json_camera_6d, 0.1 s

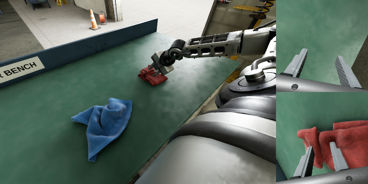R 82 -115 669, -37 26 89, 53 85 -2, 33. L -426 174 145, 0 70 71, 69 52 -50, 59. Base. Head -43 46. Camera 656, 0 -70 -72
{"right": {"position": [0.082, -0.115, 0.669], "rotation": [0.764, -0.464, 0.448, 0.530, 0.848, -0.025], "gripper": 0.033}, "left": {"position": [-0.426, 0.174, 0.145], "rotation": [0.722, -0.494, 0.485, 0.692, 0.516, -0.504], "gripper": 0.059}, "base": [0.000, 0.000, 0.000], "head": [-0.751, 0.799]}

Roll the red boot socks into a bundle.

{"right": {"position": [0.080, -0.115, 0.674], "rotation": [0.765, -0.464, 0.447, 0.530, 0.848, -0.026], "gripper": 0.034}, "left": {"position": [-0.426, 0.174, 0.145], "rotation": [0.722, -0.494, 0.485, 0.692, 0.516, -0.505], "gripper": 0.059}, "base": [0.000, 0.000, 0.000], "head": [-0.751, 0.799]}
